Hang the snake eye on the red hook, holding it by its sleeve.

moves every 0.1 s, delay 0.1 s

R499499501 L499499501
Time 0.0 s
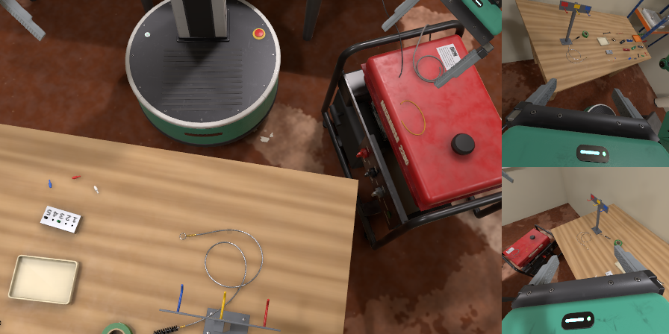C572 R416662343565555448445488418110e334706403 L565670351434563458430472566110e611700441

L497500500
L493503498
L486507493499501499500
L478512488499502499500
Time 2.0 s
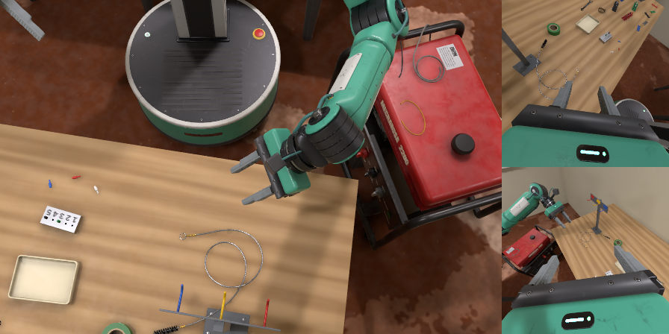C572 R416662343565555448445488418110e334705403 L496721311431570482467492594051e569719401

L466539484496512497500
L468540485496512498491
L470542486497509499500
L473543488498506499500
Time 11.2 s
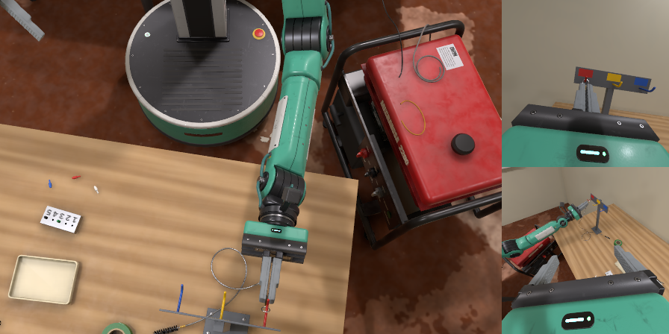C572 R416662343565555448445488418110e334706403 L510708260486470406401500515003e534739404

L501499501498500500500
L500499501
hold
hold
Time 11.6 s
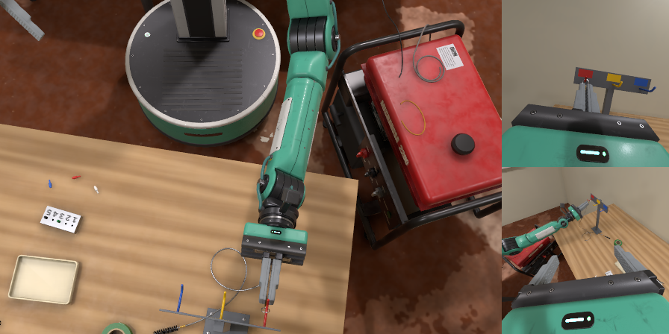C572 R416662343565555448445488418110e334706403 L510709260486467407401501515003e537737402

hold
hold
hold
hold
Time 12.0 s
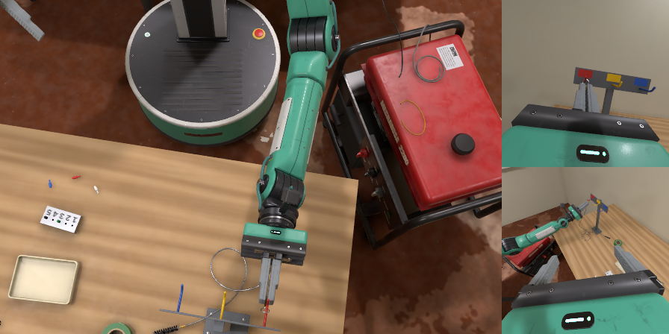C572 R416662343565555448445488418110e334706403 L510708260486467407401501515003e537737402

hold
L500499501499500501500
L500499501498500501500
L501499501497500501500
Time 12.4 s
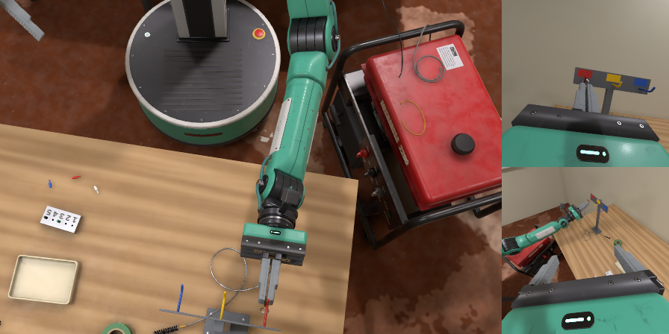C572 R416662343565555448445488418110e334706403 L509709260486466407401500515003e537737402

L502499500495500501500
L501500499494500501500
L501501499494500501500
L500500498495501501500
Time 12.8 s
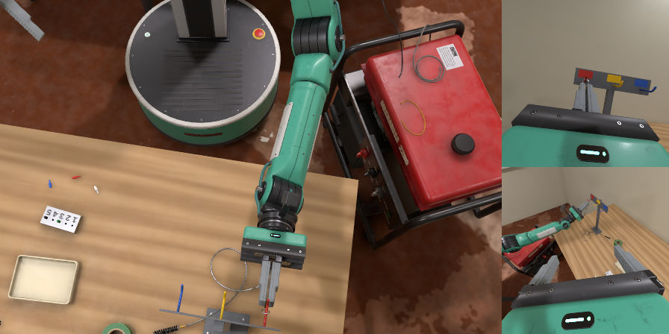C572 R416662343565555448445488418110e334706403 L510709259486459410401500515003e540734400

L500499497496501501500
L500499497497500500500
L500499498498500500500
hold
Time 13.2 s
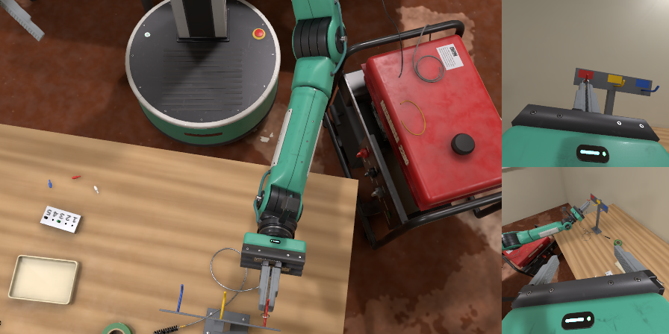C572 R416662343565555448445488418110e334706403 L510709257486454412401500516003e540730397

hold
hold
L501499501499500500540
L501499501499500500540
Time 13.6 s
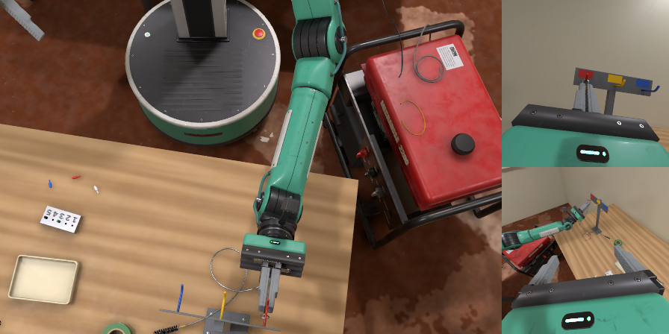C572 R416662343565555448445488418110e334706403 L510709257486454412401500516007e540730396

L500499502500500500538
L500499502
hold
hold
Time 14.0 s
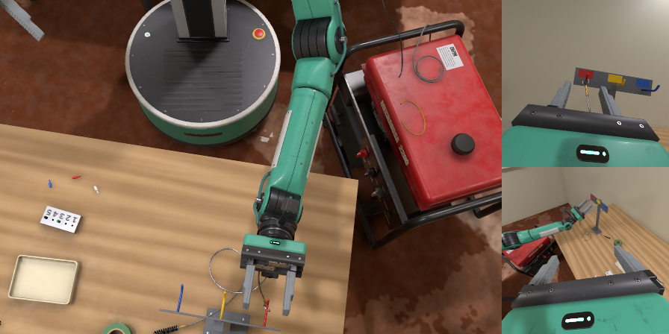C572 R416662343565555448445488418110e334706403 L510709257486454413401500516056e540729396

L501499504
L501499508
L503499516500499500503
L505498527
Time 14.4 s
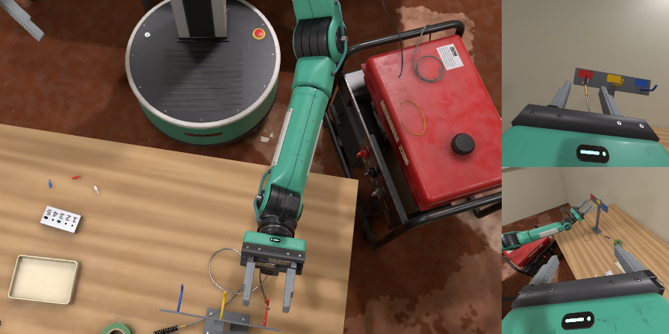C572 R416662343565555448445488418110e334706403 L510709259486454412401500516057e541731397

L506499537500500500513
L507499545
L507499545499500500507
L507499540e504523533
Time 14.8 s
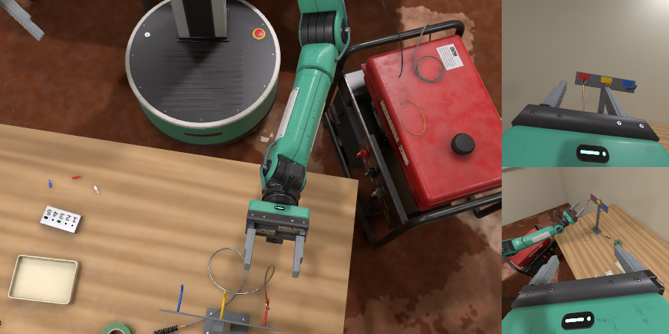C572 R416662343565555448445488418110e334706403 L512709273486454412401500515072e545743411

L505499530
L503499519
L502499510
L501499505
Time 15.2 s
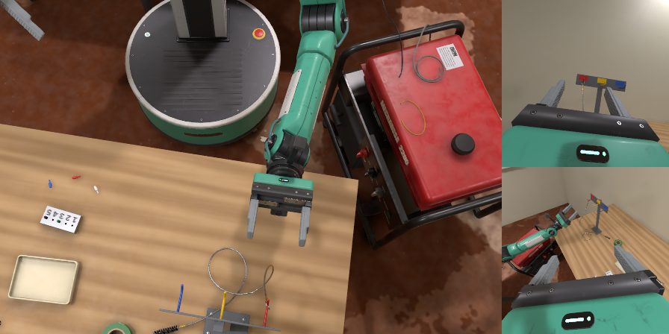C572 R416662343565555448445488418110e334706403 L514709286487454412401500515079e546751423

L500499502
hold
hold
hold
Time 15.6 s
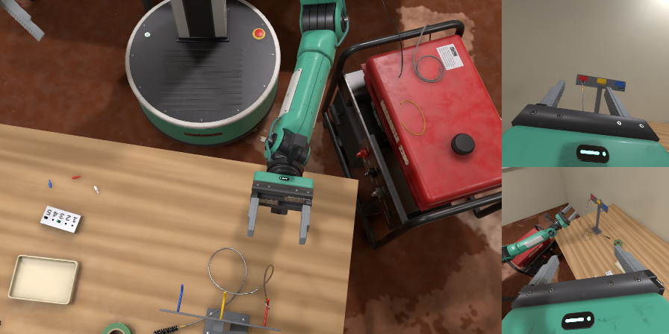C572 R416662343565555448445488418110e334706403 L514709287487453412401500515079e546751424

hold
hold
hold
hold
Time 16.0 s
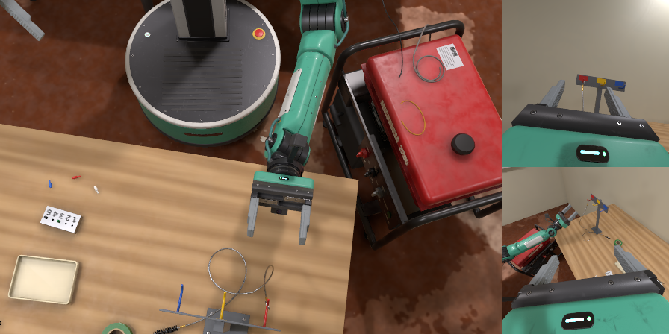C572 R416662343565555448445488418110e334706403 L514709287487453413401500515079e546751424

hold
hold
hold
hold
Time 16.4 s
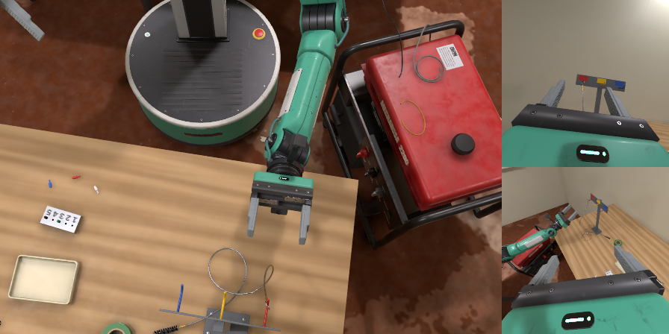C572 R416662343565555448445488418110e334706403 L514709287487453413401500515079e546751424

hold
hold
hold
hold
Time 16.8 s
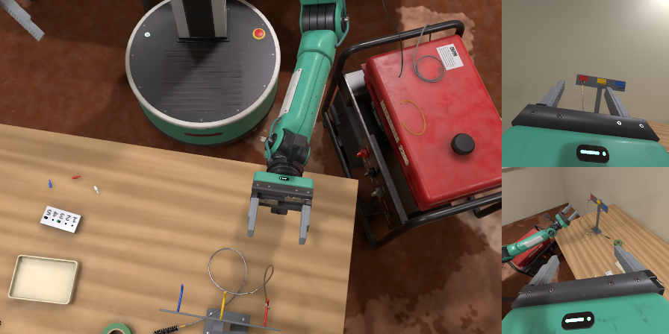C572 R416662343565555448445488418110e334706403 L514709287487453413401500515079e546751424

done
